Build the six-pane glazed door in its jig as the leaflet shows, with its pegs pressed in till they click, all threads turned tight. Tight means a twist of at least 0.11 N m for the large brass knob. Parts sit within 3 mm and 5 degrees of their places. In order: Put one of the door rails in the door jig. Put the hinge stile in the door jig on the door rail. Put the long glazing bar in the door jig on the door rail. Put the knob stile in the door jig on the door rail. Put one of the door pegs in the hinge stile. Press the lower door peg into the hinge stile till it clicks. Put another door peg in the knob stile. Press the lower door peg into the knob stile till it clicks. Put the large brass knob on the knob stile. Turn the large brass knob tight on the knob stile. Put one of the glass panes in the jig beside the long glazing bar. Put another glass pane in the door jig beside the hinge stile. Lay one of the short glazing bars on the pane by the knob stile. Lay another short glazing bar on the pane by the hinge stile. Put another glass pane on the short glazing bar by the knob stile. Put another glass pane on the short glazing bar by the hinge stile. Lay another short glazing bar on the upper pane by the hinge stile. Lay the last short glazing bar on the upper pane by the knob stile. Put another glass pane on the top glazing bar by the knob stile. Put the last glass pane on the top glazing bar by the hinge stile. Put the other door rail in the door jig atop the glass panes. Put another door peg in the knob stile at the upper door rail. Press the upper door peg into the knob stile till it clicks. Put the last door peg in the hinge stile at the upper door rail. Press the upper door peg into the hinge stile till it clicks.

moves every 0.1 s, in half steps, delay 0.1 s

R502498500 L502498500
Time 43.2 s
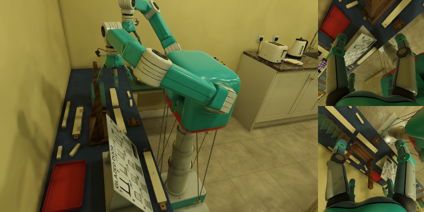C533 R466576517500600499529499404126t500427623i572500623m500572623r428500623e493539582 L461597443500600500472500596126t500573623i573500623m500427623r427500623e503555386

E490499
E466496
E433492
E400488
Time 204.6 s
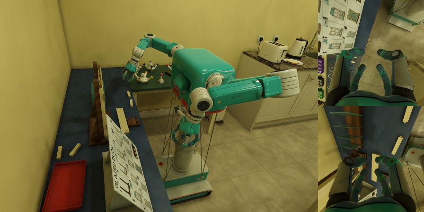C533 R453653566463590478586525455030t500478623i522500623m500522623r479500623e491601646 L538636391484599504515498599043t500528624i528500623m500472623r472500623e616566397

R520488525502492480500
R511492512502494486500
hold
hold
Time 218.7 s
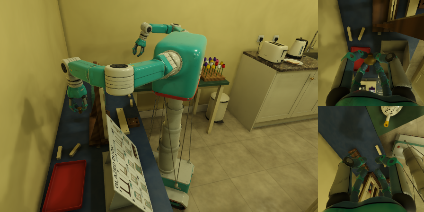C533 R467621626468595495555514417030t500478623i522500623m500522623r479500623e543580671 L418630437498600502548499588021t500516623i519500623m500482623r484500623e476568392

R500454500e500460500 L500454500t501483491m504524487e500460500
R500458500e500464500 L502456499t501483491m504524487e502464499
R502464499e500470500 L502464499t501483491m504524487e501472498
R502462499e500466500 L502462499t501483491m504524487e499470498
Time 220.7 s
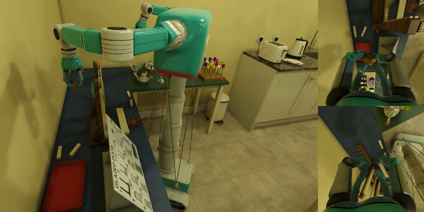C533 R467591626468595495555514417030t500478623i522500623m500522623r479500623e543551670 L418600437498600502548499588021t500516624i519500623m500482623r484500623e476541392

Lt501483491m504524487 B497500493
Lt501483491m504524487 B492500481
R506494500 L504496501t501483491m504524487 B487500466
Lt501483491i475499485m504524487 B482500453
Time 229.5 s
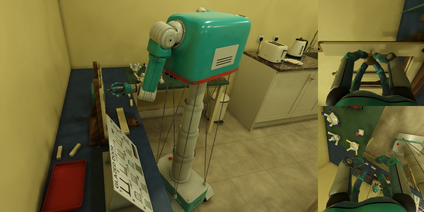C533 R567591629471595514497514401030t500478623i522500623m500522623r479500623e654551622 L435654522404500472480570568020t500516623i518500622m500482623r484500623e497625471

L487498495t501478487i468499478m505532479r527499482
Lt501478487i468499478m505532479r527499482
Lt501478487i468499478m505532479r527499482
Lt501478487i468499478m505532479r527499482
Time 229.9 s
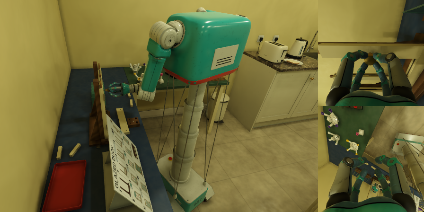C533 R567591629471595514497514401030t500478623i522500623m500522623r479500623e654551622 L433654521404500472480570568020t500516623i518500622m500482623r484500623e495625471

Lt501478487i468499478m505532479r527499482
Lt501478487i468499478m505532479r527499482
Lt501478487i468499478m505532479r527499482
Lt501478487i468499478m505532479r527499482
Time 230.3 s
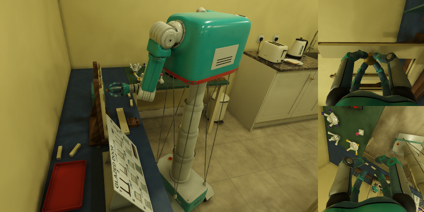C533 R567591629471595514497514401030t500478623i522500623m500522623r479500623e654551622 L433654521404500472480570569020t500516623i518500622m500482623r484500623e495625471

Lt501478487i468499478m505532479r527499482
L498498499t501478487i468499478m505532479r527499482
L493496499t501478487i468499478m505532479r527499482
L490496497t501478487i468499478m505532479r527499482
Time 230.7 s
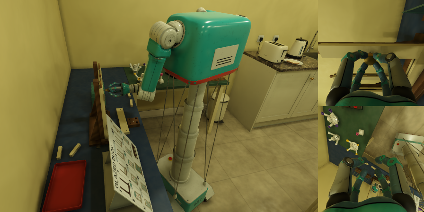C533 R567591629471595514497514401030t500478623i522500623m500522623r479500623e654551622 L432654521404500472480570568020t500516623i518500622m500482623r484500623e495625471

L488498496t501478487i468499478m505532479r527499482
L491498495t501478487i468499478m505532479r527499482
Lt501478487i468499478m505532479r527499482
Lt501478487i468499478m505531479r527499482
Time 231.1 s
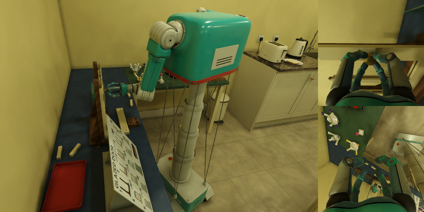C533 R567591629471595514497514401030t500478623i522500623m500522623r479500623e654551622 L430654521404500472480570569020t500516623i518500623m500482623r484500623e494624471

L500498500t501478487i468499478m505532479r527499482
Lt501478487i468499479m505532479r527499482
L500498500478500493500t501478487i468499478m505531479r527499482
L500498497436500481500t501478487i468499478m505531479r527499482
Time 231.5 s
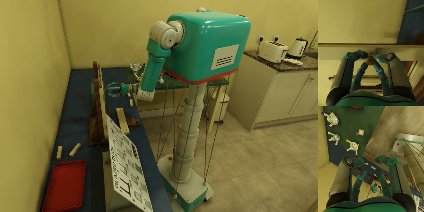C533 R567591629471595514497514401030t500478623i522500623m500522623r479500623e654551622 L430654521404500472481575564020t500516623i518500623m500482623r484500623e494624471

L500498497407500473500t501478487i469499479m506531480r527499482
L500498497398500471500t501478487i469499479m505531479r527499482
L500496497397500470500t501478487i468499479m506531480r527499482
L500496497397500470500t501478487i469499479m506531480r527499482e482496496
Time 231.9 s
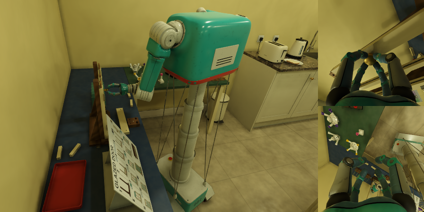C533 R567591629471595514497514401030t500478623i522500623m500522623r479500623e654551622 L430654520404500472501600498020t500516623i518500623m500482623r484500623e492624470

L501496498397500470500t501478487i468499479m505532479r527499482
L500496500397500470500t501478487i468499478m506532479r527499482
L500496500397500470500t501478487i468499478m506532479r527499482
L500496500397500470500t501478487i468499478m506532479r527499482e500500500
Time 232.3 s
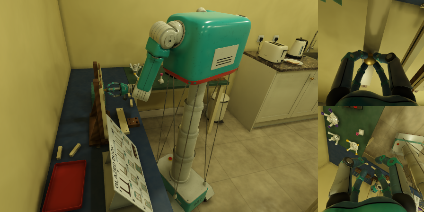C533 R567591629471595514497514401030t500478623i522500623m500522623r479500623e654551622 L430653521404500472519575436020t500516623i518500623m500482623r484500623e489623470

L500498500397500470500t501478487i468499478m506531479r527499482
L500498500395500471500t501478487i468499478m506532479r527499482e500500500
L500498500398500471500t501478487i468499477m506532479r527499482e504502501
L500498500397500470500t501478487i468499478m506532479r527499482
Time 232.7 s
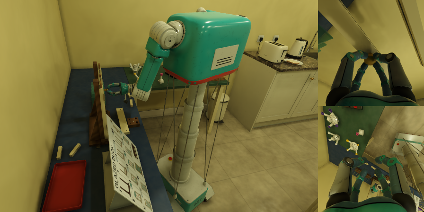C533 R567591629471595514497514401030t500478623i522500623m500522623r479500623e654551622 L430653521404500472528495404020t500516623i518500622m500482623r484500623e489623470

L500498500395500469500t501478487i468499478m506532479r527499482
L500498500397500470500t501478487i468499478m506532479r527499482e503500502
L499500502397500470500t501478487i468499478m506532479r527499482
L500500500395500471500t501478487i468499478m506532479r527499482
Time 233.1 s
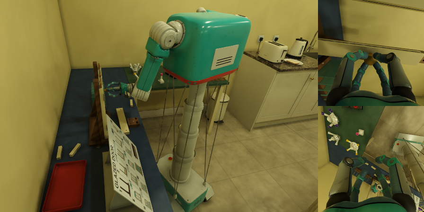C533 R567591629471595514497514401030t500478623i522500623m500522623r479500623e654551622 L430653521404501472518425437020t500516623i518500622m500482623r484500623e489623470

L500500500395502471500t501478487i468499478m506532479r527499482e500500503
L500500500395500469500t501478487i468499479m506532479r527499482
L500500500395500469500t501478487i469499479m506532479r527499482
L500500500397500470500t501478487i469499479m506532479r527499482e499500502
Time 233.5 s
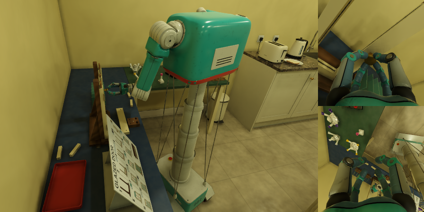C533 R567591629471595514497514401030t500478623i522500623m500522623r479500623e654551622 L430653521404500472500400499020t500516623i518500623m500482623r484500623e488623470

L500502500397500470500t501478487i469499479m506532479r527499482e509504502
L503502500397500470500t501478487i469499479m506532479r527499482
L501500498397500470500t501478487i470499480m506531479r527499482
L498500499397500470500t501478487i470499480m506532479r527499482e503500500
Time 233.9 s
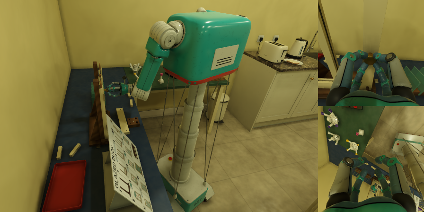C533 R567591629471595514497513401030t500478623i522500623m500522623r479500623e654551622 L430654521404500472480430568020t500516623i518500622m500482623r484500623e488623471

L498500499398500471500t501478487i469499479m506531479r527499482
L502500497397500470500t501478487i469499480m506531479r527499482
L500500497422500477500t501478487i469499480m506531479r527499482
L498500499461500488500t501478487i469499479m506531479r527499482
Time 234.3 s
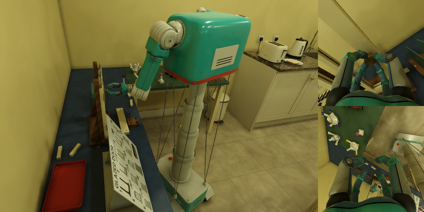C533 R567591629471595514497514401030t500478623i522500623m500522623r479500623e654551622 L430654521404500472472504596020t500516623i519500623m500482623r484500623e487622471

L500498500488500496500t502478487i469499480m506531480r527499482
Lt502478487i469499480m506531480r526499482
Lt502478487i469499479m506531480r526499482
Lt502478487i468499478m506531479r527499482
Lt502478487i468499478m506531479r526499482
Lt502478487i469499479m506531480r526499482
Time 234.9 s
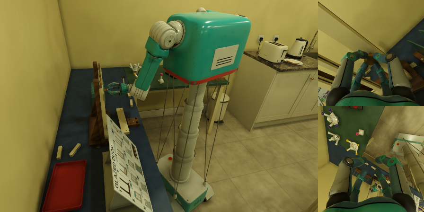C533 R567591629471595514497514401030t500478623i522500623m500522623r479500623e654551622 L430654521404500472472510596020t500516623i518500623m500482623r484500623e487622471

Lt502478487i469499479m506531480r526499482
L500498497t501488494i482499491m502517491r515499492
L498498496t500501500i499500500m500501500r501500500
L498496496t500502500i501500500m500499500r499500500
Lt500503500i502500500m500498500r498500500
L497498498522500507500t500503499i503500499m500497499r497500499
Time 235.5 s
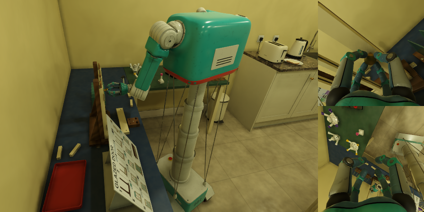C533 R567591629471595514497514401030t500478623i522500623m500522623r479500623e654551622 L430654521404501472472510596025t500518624i520500623m500480624r482500623e486622470

L498498499566500519500t500507500i507500500m500493500r493500500
L501498498596500527500t500506500i508500500r492500500
L501496498606500530500t500504500i505500500m500497500r494500500
L501498498605500531500i499500500
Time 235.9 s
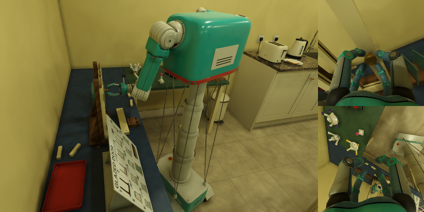C533 R567591629471595514497514401030t500478623i522500623m500522623r479500623e654551622 L430654521404501472474458587037t500525624i527500623m500474623r476500623e488623470

L500498500607500533500i498500500
L500498500608500531500
L500498500608500531500
L502496501608500531500
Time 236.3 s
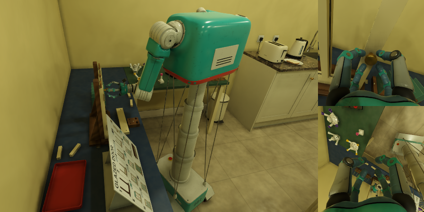C533 R567591629471595514497514401030t500478623i522500623m500522623r479500623e654551622 L429654521404500472494402519037t500525623i526500623m500475623r474500623e492624470

L503496500606500530500
L500498500608500531500
L500498500606500530500r501500500
L500496500608500531500
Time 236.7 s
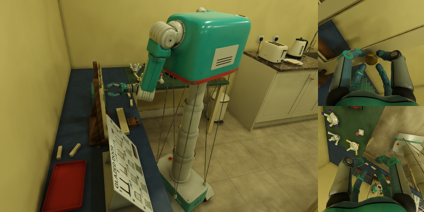C533 R567591629471595514497514401030t500478623i522500623m500522623r479500623e654551622 L429654521404500472516419444037t500525623i525500623m500475623r474500623e495625471

L501496498608500531500
L501498498608500531500
L501498498608500531500
L501496498608500531500
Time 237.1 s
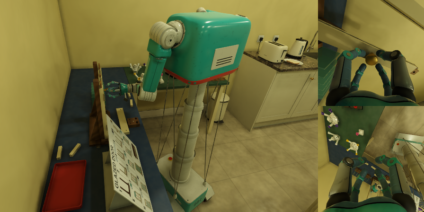C533 R567591629471595514497514401030t500478623i522500623m500522623r479500623e654551622 L429653521404500472528488405037t500525623i525500623m500475623r475500623e497625471

L501496498608500531500
L501496498606500530500
L500498497608500531500
L501498498608500531500
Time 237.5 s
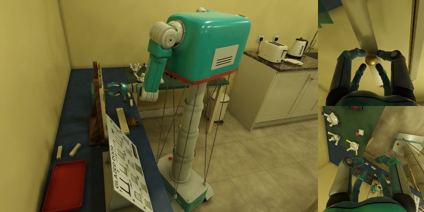C533 R567591629471595514497514401030t500478623i522500623m500522623r479500623e654551622 L430653521404500472523557421037t500525623i525500623m500475623r475500623e499625471

L501498498608500531500
L501498498606500530500
L501498498608500531500
L501498498608500531500
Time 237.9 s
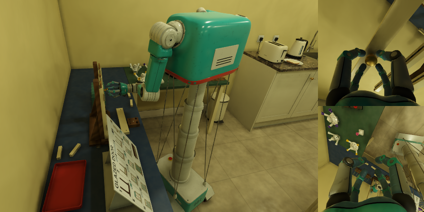C533 R567591629471595514497514401030t500478623i522500623m500522623r479500623e654551622 L430653521404500472504599488037t500525623i525500623m500475623r475500623e500626471

L501498498606500530500
L501498498606500530500
L501498498608500531500
L500498500584500525500
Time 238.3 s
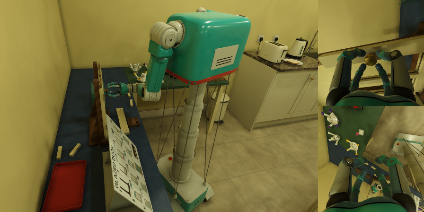C533 R567591629471595514497514401030t500478623i522500623m500522623r479500623e654551622 L430653520404500472480570569037t500525623i525500623m500475623r475500623e502626471

L500498500541500512500
hold
hold
Lt500495500i496500500m500505500r504500500
hold
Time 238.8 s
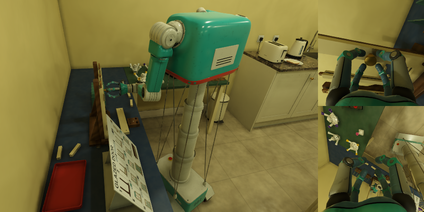C533 R567591629471595514497514401030t500478623i522500623m500522623r479500623e654551622 L430653521404500472477555580037t500525623i525500623m500475623r475500623e502626472

Lt500495500i496500500r504500500
Lt500495500i495500500m500505500r504500500
Lt500495500m500505500r504500500
Lt500495500i495500500m500503500r504500500
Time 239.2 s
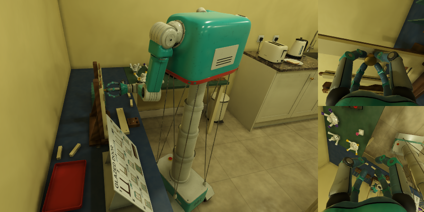C533 R567591629471595514497514401030t500478623i522500623m500522623r479500623e654551622 L430653521404500472477555580026t500519623i521500623m500479623r480500623e502626472

Lt500500499i499500500m500500499r504500500
Lt500494497i493500497m500508496r506500497
Lt500486493i482500491m500521490r518500491
Lt500478488i472500482m500530482r527500482
Lt500477487i470500480m500532480r529500481
hold
